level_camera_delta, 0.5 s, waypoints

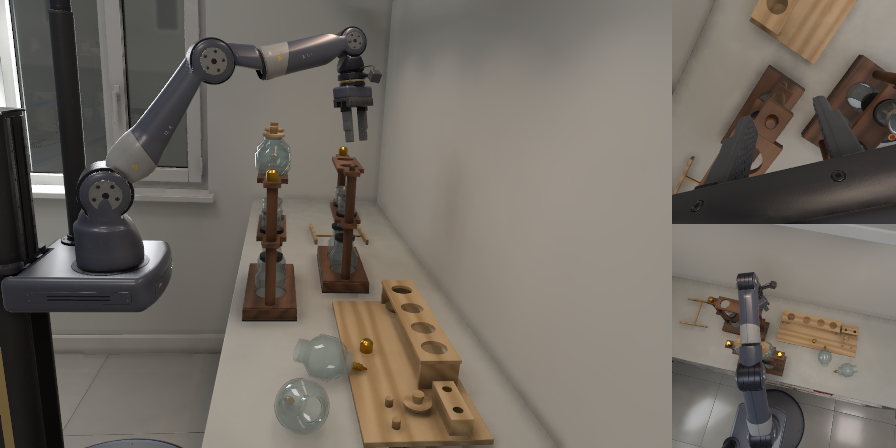R 59 145 1294, 14 98 -10, -57 -1 -82, 52. Base. Camera 1399, 2 28 96, 100 -5 0

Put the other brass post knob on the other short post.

R509644371500501500500 B500500500
